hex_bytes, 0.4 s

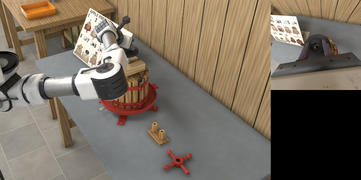R -33 710 1231, 35 69 64, 88 1 -48, 41. Base. Camera 1048, 0 61 79, 100 0 0

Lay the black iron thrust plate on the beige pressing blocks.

7B980584B800800800FCE800800800
